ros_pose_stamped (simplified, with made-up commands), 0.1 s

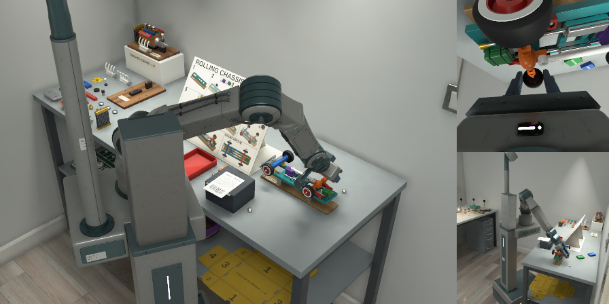R 38 -594 75, 36 -56 -75, 89 43 10, 42. Base. Camera -1190 162 1134, 78 -26 -57, -32 -95 0
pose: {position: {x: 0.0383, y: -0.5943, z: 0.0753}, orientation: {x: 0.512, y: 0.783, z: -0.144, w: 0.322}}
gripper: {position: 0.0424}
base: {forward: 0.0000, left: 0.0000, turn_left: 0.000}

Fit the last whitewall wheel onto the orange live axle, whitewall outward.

pose: {position: {x: 0.0364, y: -0.5913, z: 0.0751}, orientation: {x: 0.512, y: 0.783, z: -0.144, w: 0.322}}
gripper: {position: 0.0325}
